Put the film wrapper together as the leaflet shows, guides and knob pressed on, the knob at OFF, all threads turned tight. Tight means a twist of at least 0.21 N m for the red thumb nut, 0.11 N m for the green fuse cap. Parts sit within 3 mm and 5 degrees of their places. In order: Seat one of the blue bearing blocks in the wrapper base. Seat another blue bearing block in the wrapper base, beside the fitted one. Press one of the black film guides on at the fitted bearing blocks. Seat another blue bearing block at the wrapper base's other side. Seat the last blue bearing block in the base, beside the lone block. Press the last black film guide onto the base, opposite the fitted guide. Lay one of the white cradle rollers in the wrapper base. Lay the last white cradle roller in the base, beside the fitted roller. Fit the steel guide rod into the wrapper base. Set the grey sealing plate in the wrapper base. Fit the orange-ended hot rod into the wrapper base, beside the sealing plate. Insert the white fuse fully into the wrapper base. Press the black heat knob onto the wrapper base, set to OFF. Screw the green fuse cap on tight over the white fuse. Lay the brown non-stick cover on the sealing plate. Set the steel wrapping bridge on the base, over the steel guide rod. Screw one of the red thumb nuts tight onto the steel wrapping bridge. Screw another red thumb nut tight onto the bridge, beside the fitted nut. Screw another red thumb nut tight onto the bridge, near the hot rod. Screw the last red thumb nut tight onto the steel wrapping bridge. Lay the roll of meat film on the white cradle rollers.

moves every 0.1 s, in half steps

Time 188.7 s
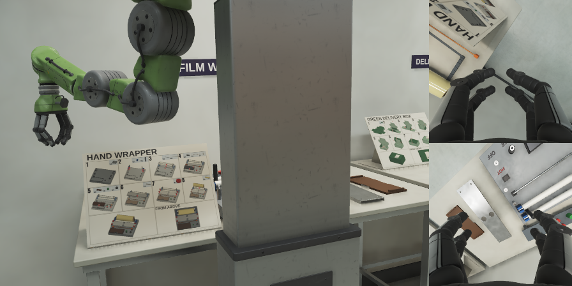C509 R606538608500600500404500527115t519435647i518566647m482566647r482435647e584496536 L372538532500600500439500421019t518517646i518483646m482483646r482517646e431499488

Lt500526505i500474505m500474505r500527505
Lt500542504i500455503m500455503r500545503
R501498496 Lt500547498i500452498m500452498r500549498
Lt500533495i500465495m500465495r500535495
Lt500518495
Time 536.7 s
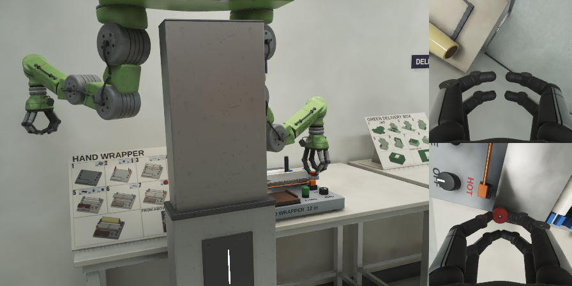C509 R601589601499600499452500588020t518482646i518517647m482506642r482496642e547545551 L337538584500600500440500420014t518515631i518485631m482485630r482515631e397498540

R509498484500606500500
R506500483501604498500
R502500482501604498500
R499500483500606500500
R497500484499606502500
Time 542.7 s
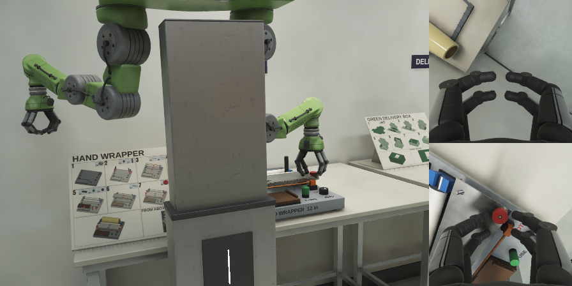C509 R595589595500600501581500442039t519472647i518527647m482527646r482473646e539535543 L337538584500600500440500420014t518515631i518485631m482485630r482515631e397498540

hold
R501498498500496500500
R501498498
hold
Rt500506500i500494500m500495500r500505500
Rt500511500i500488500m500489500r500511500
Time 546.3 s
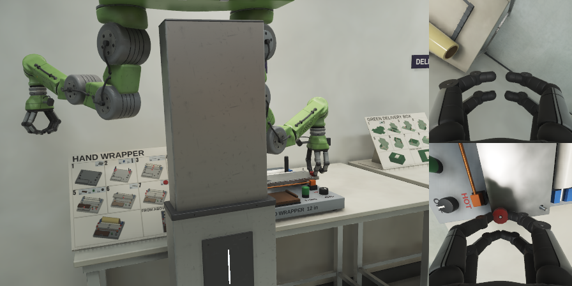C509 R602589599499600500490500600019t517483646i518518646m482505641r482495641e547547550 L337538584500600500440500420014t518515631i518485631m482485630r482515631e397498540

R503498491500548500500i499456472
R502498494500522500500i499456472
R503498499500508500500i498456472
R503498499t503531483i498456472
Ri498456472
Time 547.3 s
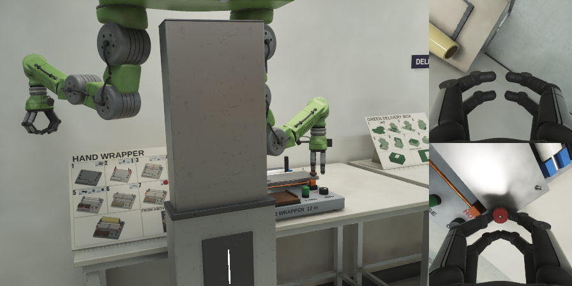C509 R602589597499600500530500595019t517483646i518518646m482505641r482495641e546548549 L338538584500600500440500420014t518515631i518485631m482485630r482515631e397498540

R501498496500520500500i497456472
Ri497456472
Ri497456472
Ri497456472
R499498497500512500500i497456472
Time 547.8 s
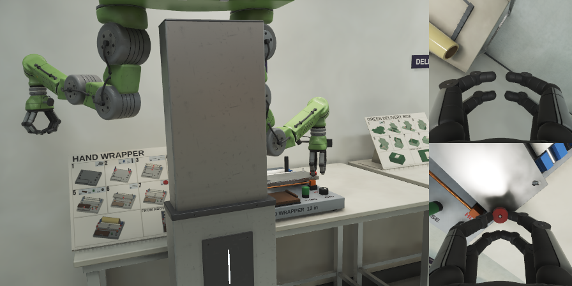C509 R601589597500600500540500591019t517483646i518518646m482505641r482495641e546548549 L338538584500600500440500420014t518515631i518485631m482485630r482515631e397498540

R497498495500528500500i497456472
R498500493500540500500i497456472
R498498493500544500500i496456472
R497498495500536500500t502532482i496456472
Ri496456472
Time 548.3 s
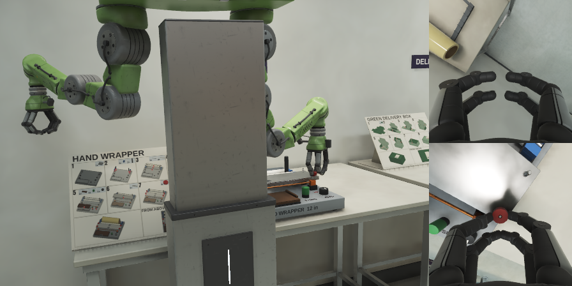C509 R601589596500600500564500577019t516483646i518518646m482505641r482495641e545549548 L337538584500600500440500420014t518515631i518485631m482485630r482515631e397498540

R501498498502510501500i496456472
Ri496456472
Ri496456472
R501498498500504500500i495456472
Rt502517493i497475489m500485492r500515492
Rt500499500i500499500m500499500r500501500
Ri500501500m500501500r500499500
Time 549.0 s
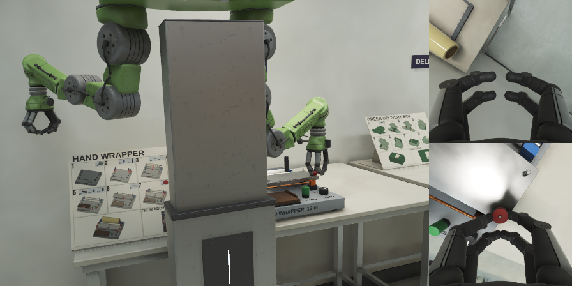C509 R601589596500600500565500576020t516482646i518518646m482505641r482495641e545549548 L338538584500600500440500420014t518515631i518485631m482485630r482515631e397498540

Rt500499500i500501500m500501500r500499500
Rt500499499i500501499m500501499r500499499
Rt500498500i500502500m500502500r500498500
Rt502494500i500505500m500511502r500489502
Ri500505500m500514504r500486504
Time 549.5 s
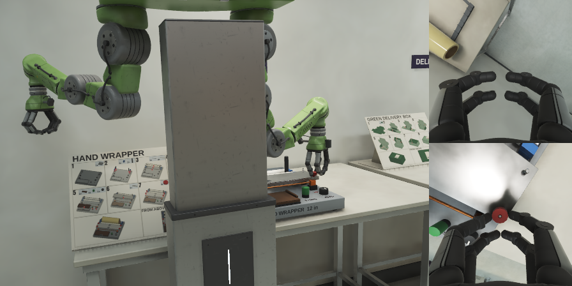C509 R601589596500600500566500575027t516479646i518522646m482508641r482492642e545549548 L338538584500600500440500420014t518515631i518485631m482485630r482515631e397498540

R501500498t502497500i500503500m500514504r500487504
Rm500509503r500491503
Rr500495501
R503502499m500503501r500497501
hold
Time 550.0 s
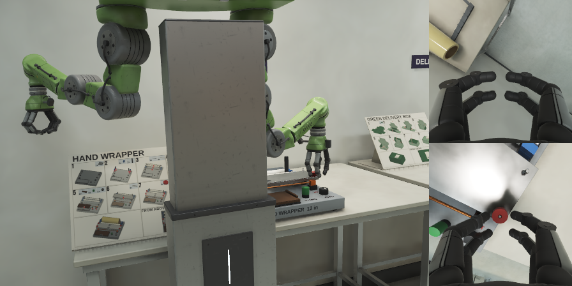C509 R601589596500600500566500575035t518475646i518525646m482523646r482477646e545549548 L338538584500600500440500420014t518515631i518485631m482485630r482515631e397498540

hold
Rr500499500
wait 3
R501486498
R501470498
R501464498
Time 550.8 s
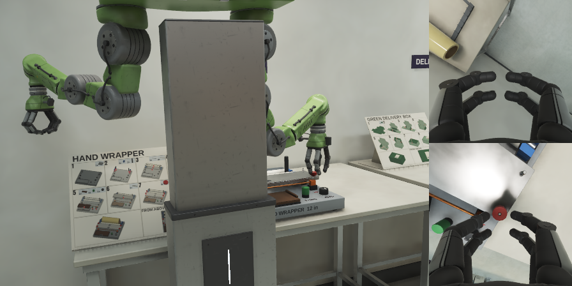C509 R601585596500600500566500575035t518475646i518525646m482524646r482475647e545548549 L338538584500600500440500420014t518515631i518485631m482485630r482515631e397498540

R501466498
R501478498
hold
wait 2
R501500498
hold
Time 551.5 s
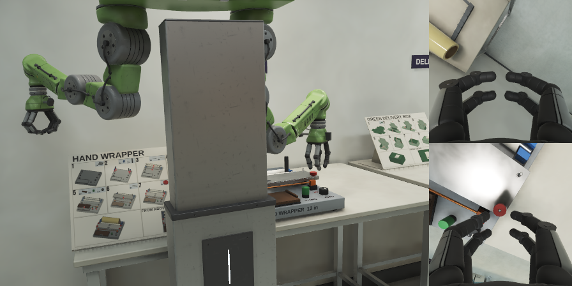C509 R601582596500600500566500575035t518475646i518525646m482524646r482475647e546546549 L338538584500600500440500420014t518515631i518485631m482485630r482515631e397498540

R499500497
hold
hold
R501500498
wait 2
R485496508500494500500t500499500i500501500m500502500r500499500
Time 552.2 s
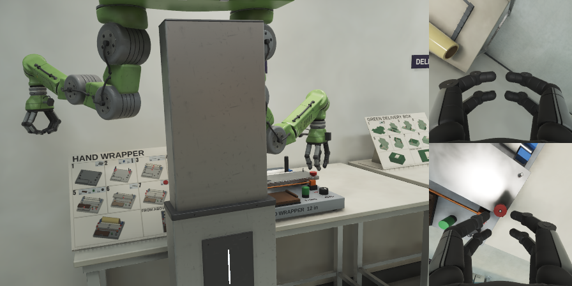C509 R600582596500600500566500575035t518475646i518525646m482524646r482475647e546547549 L338538584500600500440500420014t518515631i518485631m482485630r482515631e397498540

R463494517500488500500
R435498531500482500500e474488489
R414504543500474500500r500499500e467484485
R404506548500470500500e471484486
R401506549502470501500e476488490
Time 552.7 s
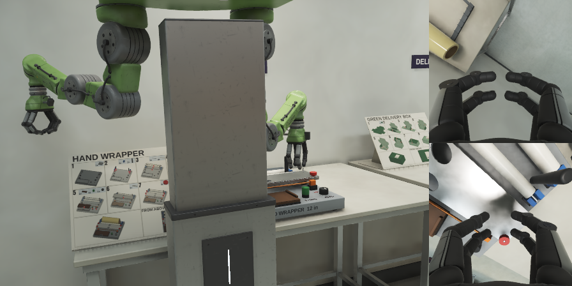C509 R580582606500600499549500587037t518474646i518526646m482526647r482474647e539544547 L337539584500600500440500420014t518515631i518485631m482485630r482515631e397498540

R401506551501470503500e485496495
R401506551501470503500e490502505
R403508550501470503500e492504510
R403508550502470501500
R401506551502470501500
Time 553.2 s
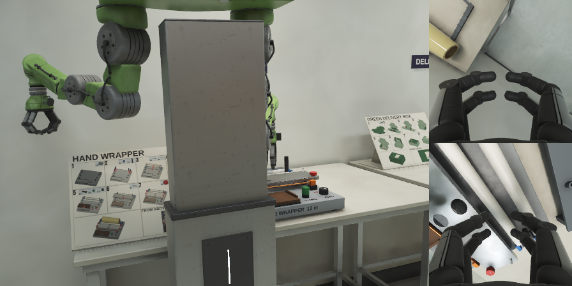C509 R553584620501600500523500597037t518474646i518526646m482526647r482474647e536544548 L337538584500600500440500420014t518515631i518485631m482485630r482515631e397498540

R401504551501470503500
R401506551501470503500
R401506551501470503500
R401504551501470503500
R403504552501470503500
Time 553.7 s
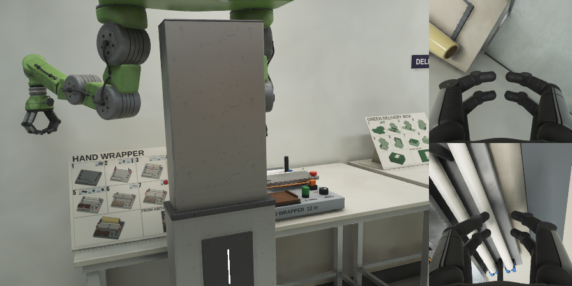C509 R529586632501600499498501600037t518474646i518526646m482526647r482474647e533544558 L337538584500600500440500420014t518515631i518485631m482485630r482515631e397498540

R403504552501470503500
R403504552501470503500
R403504552502470501500
R401504551502470501500
R400504553501470503500
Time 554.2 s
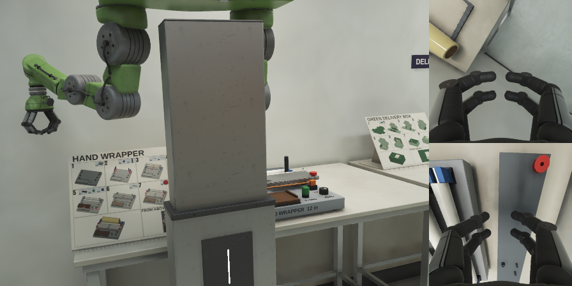C509 R502588646501600499471501596037t518474646i518526646m482526647r482474647e524540574 L337538584500600500440500420014t518515631i518485631m482485630r482515631e397498540

R402504554501470503500
R404502552501470503500
R410504548501472503500
R434508535501478503500
R461512521501486503500
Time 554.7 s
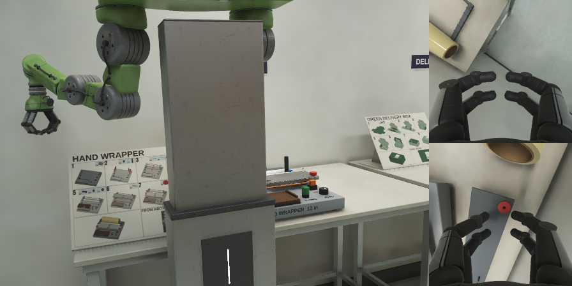C509 R477591659501600499447502585037t518474646i518526646m482526647r482474647e511530589 L337539584500600500440500420014t518515631i518485631m482485630r482515631e397498540

R486508510
hold
hold
R505498497502500501500
hold
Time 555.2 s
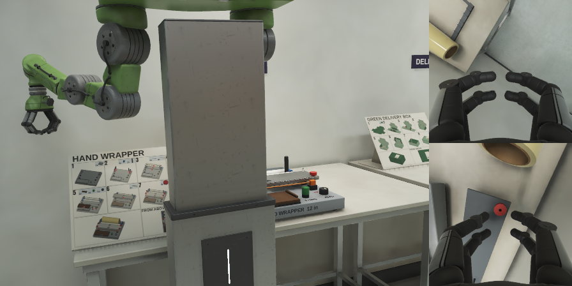C509 R476591660500600500446500584037t518474646i518526646m482526647r482474647e510529590 L337538584500600500440500420014t518515631i518485631m482485630r482515631e397498540

hold
hold
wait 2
R506498500
hold
hold
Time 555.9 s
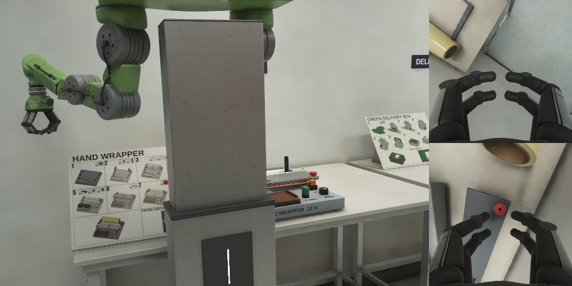C509 R476591660500600500446500584037t518474646i518526646m482526647r482474647e510529590 L337539584500600500440500420014t518515631i518485631m482485630r482515631e397498540

R503498497
hold
R503500499e499508504
R503510499
R503522497
R501528498
